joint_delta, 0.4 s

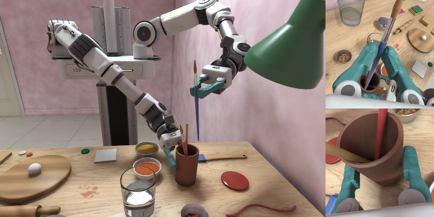R joints -29 98 44 55 21 -46 124, 518 276 57, 82 37 -44, 42 -91 0, 60. L joints 75 66 55 93 28 46 -114, 536 296 267, 56 -74 -36, -79 -61 3, 6. Torso joints 715. Camera 956 170 380, -93 9 -35, 9 100 1

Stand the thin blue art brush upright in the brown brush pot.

R499501500497500500499491 L507561519487523495469498
